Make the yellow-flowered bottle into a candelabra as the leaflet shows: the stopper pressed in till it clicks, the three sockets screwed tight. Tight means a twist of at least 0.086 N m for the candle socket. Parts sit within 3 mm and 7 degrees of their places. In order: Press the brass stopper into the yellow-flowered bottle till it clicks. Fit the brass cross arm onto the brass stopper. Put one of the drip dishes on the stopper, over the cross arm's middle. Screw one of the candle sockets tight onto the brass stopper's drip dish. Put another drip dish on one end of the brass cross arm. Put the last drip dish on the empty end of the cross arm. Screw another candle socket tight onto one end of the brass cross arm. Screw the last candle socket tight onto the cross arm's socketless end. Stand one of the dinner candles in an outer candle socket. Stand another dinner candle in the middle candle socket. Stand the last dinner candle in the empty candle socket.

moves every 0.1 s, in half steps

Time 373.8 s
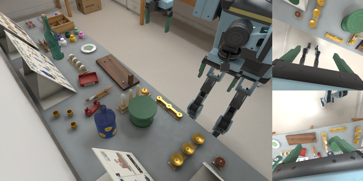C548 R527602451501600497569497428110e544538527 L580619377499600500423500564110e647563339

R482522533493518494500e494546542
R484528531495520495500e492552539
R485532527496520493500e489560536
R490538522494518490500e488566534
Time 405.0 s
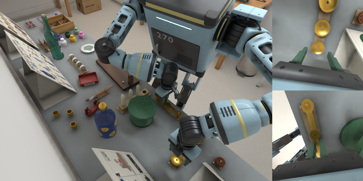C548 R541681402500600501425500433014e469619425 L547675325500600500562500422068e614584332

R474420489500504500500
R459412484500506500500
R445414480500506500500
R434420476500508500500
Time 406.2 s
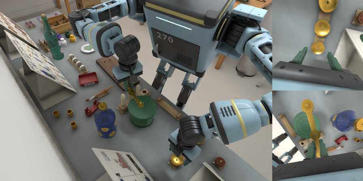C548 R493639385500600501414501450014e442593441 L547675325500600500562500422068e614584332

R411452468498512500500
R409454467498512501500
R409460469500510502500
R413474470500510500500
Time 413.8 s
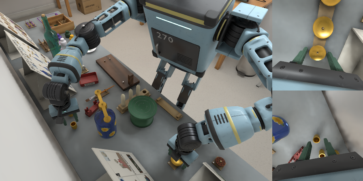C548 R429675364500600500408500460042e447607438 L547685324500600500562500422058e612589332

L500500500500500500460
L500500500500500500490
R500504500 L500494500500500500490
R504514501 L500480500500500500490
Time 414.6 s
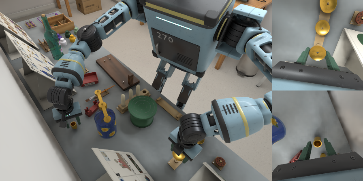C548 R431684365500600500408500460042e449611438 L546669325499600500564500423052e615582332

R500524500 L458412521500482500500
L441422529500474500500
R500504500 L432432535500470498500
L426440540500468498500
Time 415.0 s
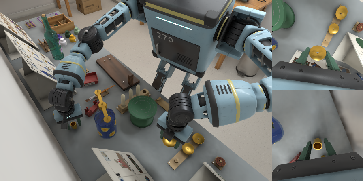C548 R431686365500600500409500460042e450612437 L533652332500600500578500437052e608574333

L422444541500466500500e430466510
L422446541500464500500e429466513
L422446541500464500500e428468517
L422448541500466500500e429470522
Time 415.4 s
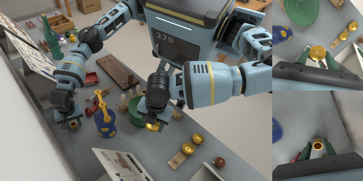C548 R431686365500600500409500460042e450612437 L516641341500600500592500460052e592567336

L420448540500466502500
L420452540500464500500
L420460542500464500500
L420466542500464500500
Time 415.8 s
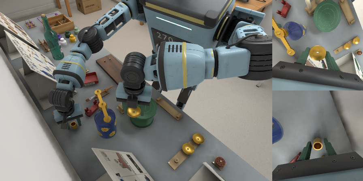C548 R431686365500600500409500460042e450612437 L499631350500600500599500486052e576562342

L420472542500466502500
L422480543500466500500
L422486541498464500500
L420492542498464500500
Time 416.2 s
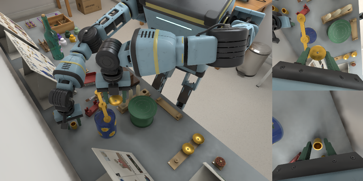C548 R431686365499600500409500460042e450612437 L481627359500600500599500513052e559562352

L422500541500466502500
L429510538500468502500
L443516529500474502500
L470526515
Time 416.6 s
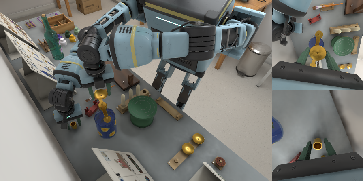C548 R430686365500600500409500460042e450612437 L468629367500600500594500534052e545566364

L491526504
L500516498500500500500
hold
L500500500
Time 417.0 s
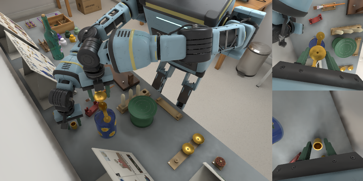C548 R431686365499600500409500460042e450612437 L467632367500600500594500534052e544569364

hold
hold
hold
L503500497
L504500493
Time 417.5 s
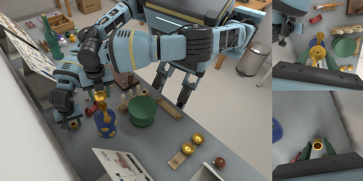C548 R431686365500600500409500460042e450612437 L468632367500600500594500534052e544568364

L505500489
L505502489
L505502489
L503500488
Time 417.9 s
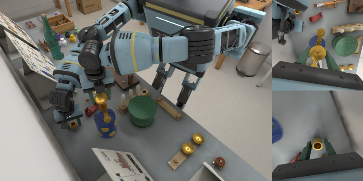C548 R431686365500600500409500460042e450612437 L469632364500600500594500534052e545569363

L505500489
L504502491
L504502493
L502504492500498500500
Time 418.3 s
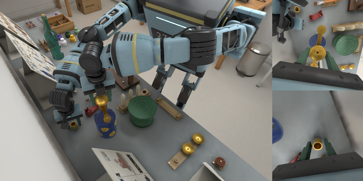C548 R431686365499600500409500460042e450612437 L469633362500600500594500534052e546569362

L501506496
L500510502
L499510504
L500512502
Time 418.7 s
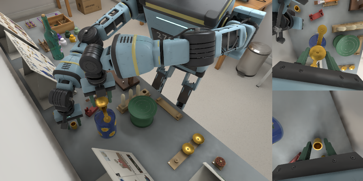C548 R431686365499600500409500460042e450612437 L469635362500600500594500535052e546570362

L500512500
L500512500
L500510500
hold
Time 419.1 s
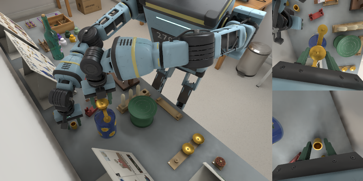C548 R431686365499600500409500460042e450612437 L469637362500600500594500535052e546571362

hold
hold
R500500500500500500460 L500504500500500500540
R500500500500500500460 L500504500500500500540
R498500500500500500465 L500500500500500500540
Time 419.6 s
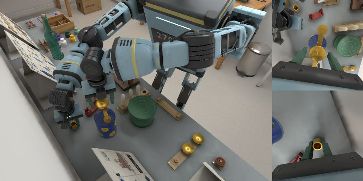C548 R431686365500600500409500460027e450612437 L469638362500600500594500535076e546571361

L500498500500500500533
hold
hold
L500490500
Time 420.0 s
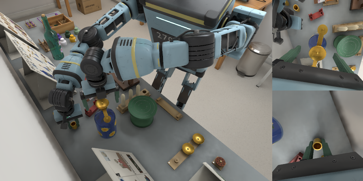C548 R430686365500600500409500460026e450612437 L469637362500600500594500535109e546571361

L500474500
L505454495502500500500
L516436492503498503500e523456489
L540442481508494508500
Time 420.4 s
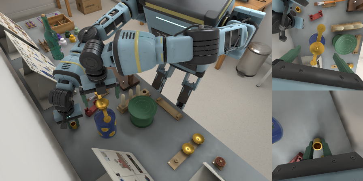C548 R430686365500600500409500460026e450612437 L471628361499600501594501535109e548565361

L567470469517488514500
R502490499 L588494460522486518500
R502474499 L595504457524486518500
R504448499 L588510462530482522500
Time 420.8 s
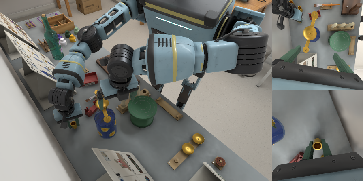C548 R431684364499600500408499460026e449611438 L488624353485598514589507544109e572562344

R515424499 L574520469535478527500
R523406497500500498500 L550532479537476532500
R530398497 L522538493541474535500
R533394498 L497544503543472535500
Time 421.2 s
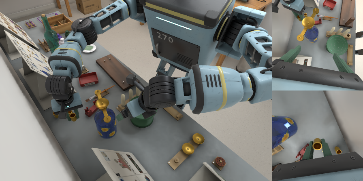C548 R435665364500600500408500460026e443602441 L499630349459584535578512562109e597574334

R537396499 L484546508545472536500
R542398498 L477552509544472538500
R546398497 L473562508542472537500
R548398497 L471570507537476532500
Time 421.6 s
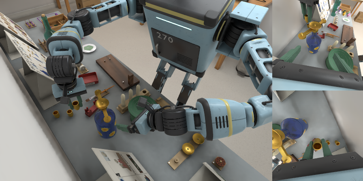C548 R444642364499600500408500460026e441592442 L494642350431555547560507580109e607596332

R552402498 L469574507529480526500
R561416496 L471568507520486519500
R575434496 L478552507514490512500
R581466497 L487532503509494506500
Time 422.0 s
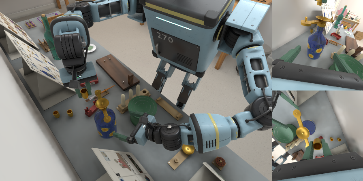C548 R458624364499600500408500460026e444583439 L488656351419536547550501587109e607616337

R581500499
R560526498
R529536499 L500500502
R504530501
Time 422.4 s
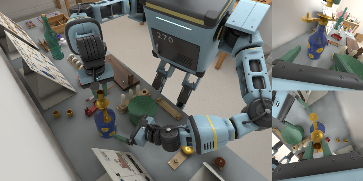C548 R470627364499600501408500460026e446585436 L488657351418534546549500587109e606618338

R498514500
hold
hold
hold
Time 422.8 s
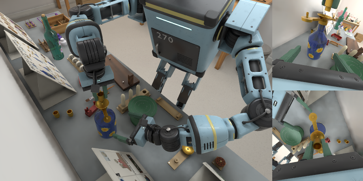C548 R470629364500600500408500460026e446586436 L488657352418535546549500587109e606618338

hold
L488504505
L474508512
L460516519
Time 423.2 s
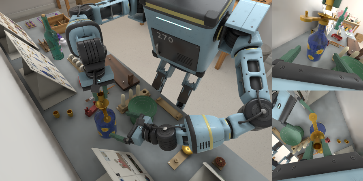C548 R470629364500600500408500460026e446586436 L484658353418534546549500587109e604619338

L451520525
L448522528
L450520527500500502500
L452520527
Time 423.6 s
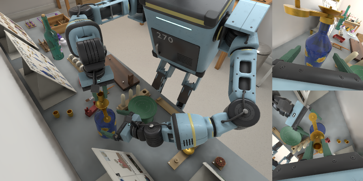C548 R470629364500600500408500460026e446586436 L473663359418534547550500587109e593623341

L453520525
L462516522
L471512516
L485506509
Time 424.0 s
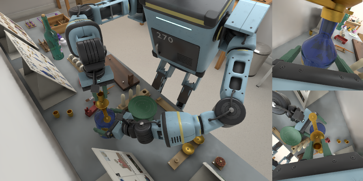C548 R470629364500600500408500460026e446586436 L465666364418534547550500587109e585625344

hold
hold
hold
L500500500500500500460
L500500500500500500460
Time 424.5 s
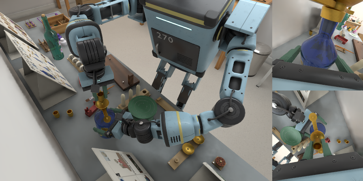C548 R470629364500600500408500460026e446586436 L465666364418534546549500587109e584626345

L500500500500500500460
L500500500500500500460
L500500500500500500490
L500500500500500500490
L500500500500500500490
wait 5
R500502500
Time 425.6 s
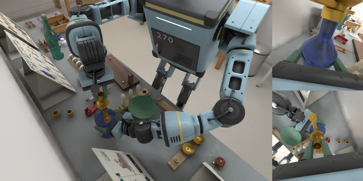C548 R470629364500600500408500460026e446586436 L465666364418534546549500587089e584626345

R500506498
R501510496
R503510497
R503508497
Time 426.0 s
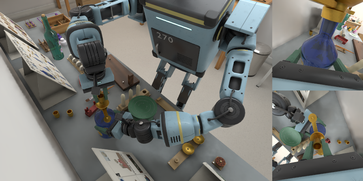C548 R470631363500600500408500460026e446587436 L465666364418534546549500587089e584626345

R500506498
R500508500
R500512502
R500514502
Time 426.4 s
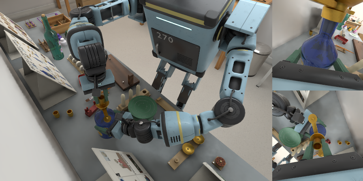C548 R470633363500600500408500460027e446588436 L465666364418534546549501587089e584625345

R500512502
hold
R500500500500500500500 L500500500
R500500502
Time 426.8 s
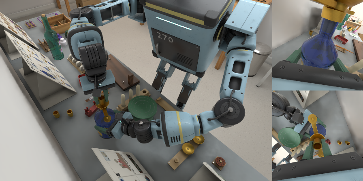C548 R471633363499600500408499460026e446588436 L465666364418534546549501587089e584626345

hold
R500500502
hold
hold
R500502502500544498500
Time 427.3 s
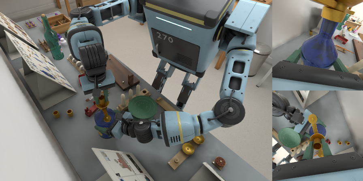C548 R471633363499600500407499463026e446588436 L465666364418534546549501587089e584625345

R501502502502590499500
R502502500502608499500
R502502500502610499500
R502502500502610499500
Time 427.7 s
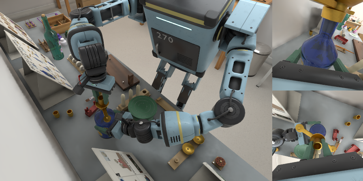C548 R471633363500600499409500542026e446589436 L465666364418534546549501587089e584625345

R502502499502610500500
R502502499502610500500
R500502498502610499500
R500502500502610499500
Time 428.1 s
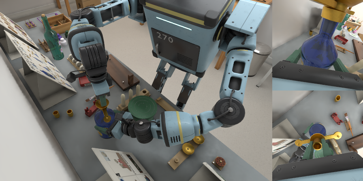C548 R471633362500600499469501595026e446590435 L465666364418534546549500587089e584626345

R500502500504610499500
R500502500504608501500
R498504500504608501500
R498504500504610499500
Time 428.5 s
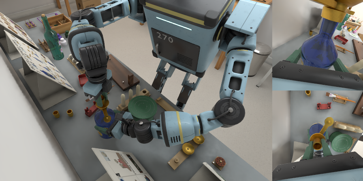C548 R471633362500600499549501587026e447590435 L465666364418534546549500587089e584626345

R498502501504602499500
R498502501502564499500
R500502502502524499500
hold
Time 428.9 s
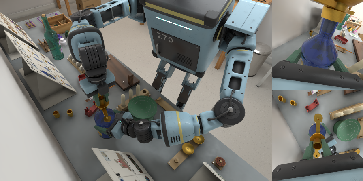C548 R471633361500600499579501562026e447591435 L465666364418534546549500587089e584626345

hold
R500500500500500500500
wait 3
R500500500500500500510
hold
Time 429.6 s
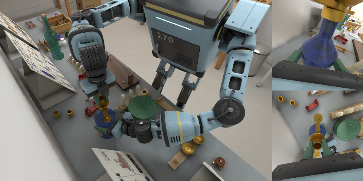C548 R471633361500600499579501562029e447591435 L465666364418534546549500587089e584626345

hold
hold
R500500500500496500500
R500500502502466499500
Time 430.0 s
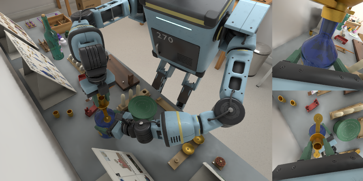C548 R471633361500600499578501563036e447591435 L465666364418534546549500587089e584626345

R499502504502428499500
R500502502500406500500
R498502501498396500500
R498500501498390500500
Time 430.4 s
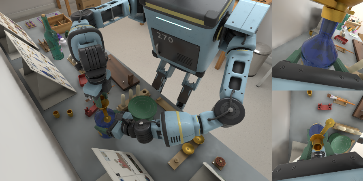C548 R471634362500600500525500597036e447591435 L465666364418534546549500587089e584626345

R498500501498388500500
R500500502498390500500
R500500500498390500500
R500500500498390500500
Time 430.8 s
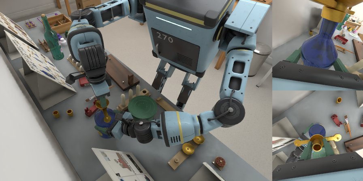C548 R471634362500600500445500583036e447590435 L465666364418534546549500587089e584626345

R502500500498390500500
R500500500498390500500
R500500500498388500500
R500500500499390498500
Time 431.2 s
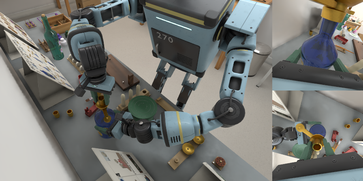C548 R471634362499600500401499515036e447589435 L465666364418534546549500587089e584626345

R500500500499390498500
R500500500498390500500
R500500500498390500500
R500500500498390500500
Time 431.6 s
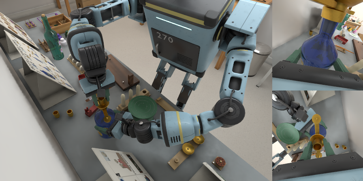C548 R471634362500600500422500437036e447589435 L465666364418534546549500587089e584626345

R500500500498388500500
R500500500498388500500
R500500500498390500500
R500500500498390500500
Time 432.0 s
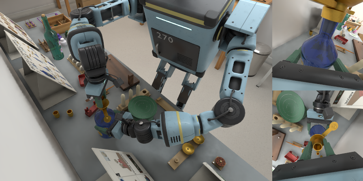C548 R471634362500600500494500400036e447589435 L465666364418534546549500587089e584626345

R500500500498390500500
R500500500498390500500
R500500500498390500500
R500500502498390500500
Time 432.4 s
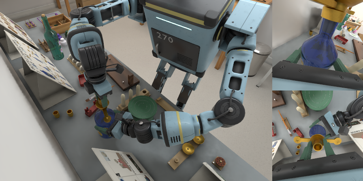C548 R471634362500600500570500428036e446588435 L465666364418534546549500587089e584626345

R500500502498390500500
R500498500500414500500
R500498500500458500500
hold
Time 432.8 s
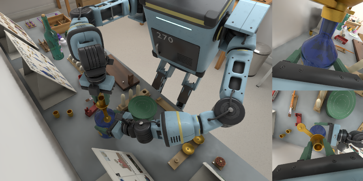C548 R471634362500600500598500480036e446588435 L465666364418534546549500587089e584626345

hold
hold
R500500500500500500481
hold
hold
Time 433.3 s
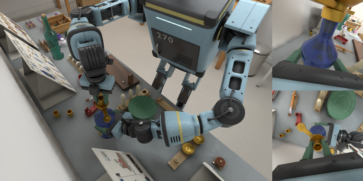C548 R471634362500600500598500481027e446588435 L465666364418534546549500587089e584626345

hold
R500502500500526500500
R500502500502570500500
R500502500502600500500
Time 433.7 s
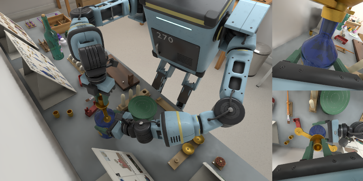C548 R471634362500600500586500449027e447588435 L465666364418534546549500587089e584626345

R498502500502608500500
R498502500502610500500
R498502501502612500500
R500502502502612500500
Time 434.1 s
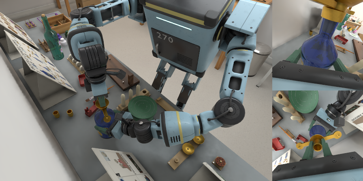C548 R471634362500600500520500402027e447589435 L465666364418534546549500587089e584626345

R498502501502610500500
R498502501502610500500
R498502501502610500500
R500502502504612501500
